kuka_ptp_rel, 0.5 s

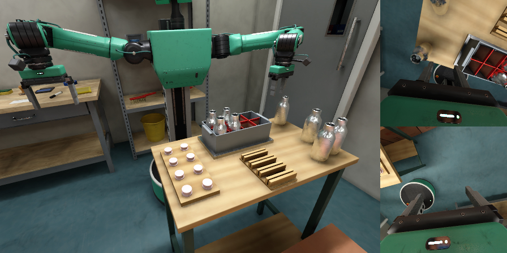R joints 5 105 -1 110 105 -89 19, 440 -535 257, 0 0 -100, 0 -100 0, 110. L joints 107 72 -104 121 -84 89 -116, 471 355 193, 1 -1 -100, 25 -97 1, 52. Torso joints 585. Base. Camera 1134 -253 466, -85 23 -48, 28 96 -4

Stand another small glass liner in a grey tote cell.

R: PTP_REL {A1 -0.35, A2 0.05, A3 0.23, A4 -0.10, A5 0.03, A6 0.08, A7 -0.05}
L: PTP_REL {A1 -0.93, A2 9.82, A3 1.11, A4 -0.80, A5 -2.05, A6 2.27, A7 -10.17}
